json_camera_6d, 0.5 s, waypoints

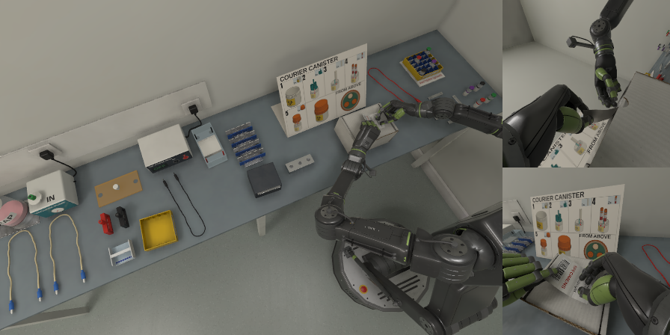R 553 -203 1194, -60 55 59, -40 -84 37, 10, tips 15 34 124, 24 60 125, 6 60 126, -10 40 66, -21 39 59. L 484 -182 1164, 14 -70 70, -50 56 66, 0, tips 16 -42 124, 17 -53 125, 7 -45 63, -11 -43 56, -22 -41 51. Base. Camera 1183, -4 -38 -93
{"right": {"position": [0.553, -0.203, 1.194], "rotation": [-0.693, 0.015, -0.720, -0.402, -0.838, 0.370], "gripper": 0.010, "thumb": [0.015, 0.034, 0.124], "index": [0.024, 0.060, 0.125], "middle": [0.006, 0.060, 0.126], "ring": [-0.010, 0.040, 0.066], "little": [-0.021, 0.039, 0.059]}, "left": {"position": [0.484, -0.182, 1.164], "rotation": [0.852, 0.449, 0.271, -0.504, 0.560, 0.658], "gripper": 0.000, "thumb": [0.016, -0.042, 0.124], "index": [0.017, -0.053, 0.125], "middle": [0.007, -0.045, 0.063], "ring": [-0.011, -0.043, 0.056], "little": [-0.022, -0.041, 0.051]}, "base": [0.000, 0.000, 0.000]}

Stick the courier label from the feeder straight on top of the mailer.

{"right": {"position": [0.536, -0.188, 1.193], "rotation": [-0.693, 0.013, -0.721, -0.403, -0.837, 0.371], "gripper": 0.012, "thumb": [0.015, 0.034, 0.124], "index": [0.024, 0.059, 0.125], "middle": [0.007, 0.062, 0.127], "ring": [-0.010, 0.040, 0.066], "little": [-0.021, 0.039, 0.060]}, "left": {"position": [0.484, -0.181, 1.163], "rotation": [0.852, 0.449, 0.270, -0.504, 0.560, 0.658], "gripper": 0.000, "thumb": [0.019, -0.052, 0.120], "index": [0.019, -0.042, 0.121], "middle": [0.007, -0.044, 0.063], "ring": [-0.010, -0.043, 0.056], "little": [-0.021, -0.041, 0.051]}, "base": [0.000, 0.000, 0.000]}
